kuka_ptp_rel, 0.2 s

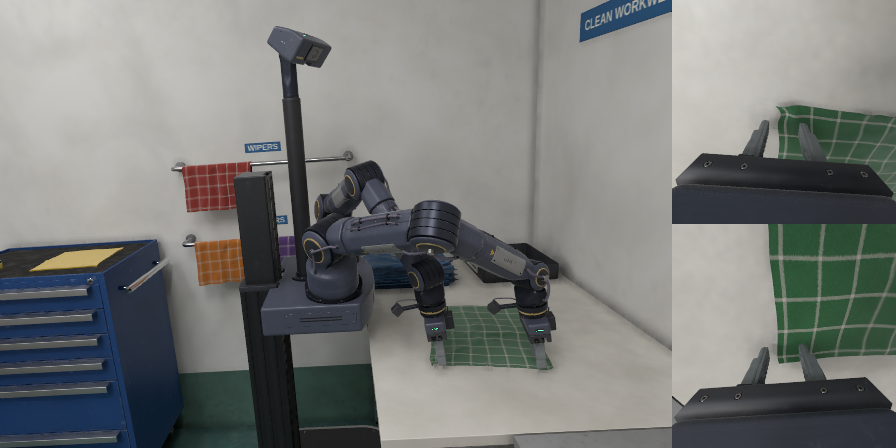R joints 42 62 42 85 -74 51 39, 557 -309 829, 15 4 -99, 15 99 7, 42. L joints -73 86 -19 68 3 44 55, 329 -272 829, 16 4 -99, 15 99 7, 42. Torso joints 578. Base. Camera 119 -1312 1420, -3 97 -22, 100 2 -7

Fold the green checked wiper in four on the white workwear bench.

R: PTP_REL {A1 0.01, A2 0.62, A3 -0.17, A4 -0.57, A5 0.19, A6 -0.11, A7 -0.46}
L: PTP_REL {A1 0.24, A2 0.59, A3 0.13, A4 -0.53, A5 0.02, A6 0.25, A7 -0.06}
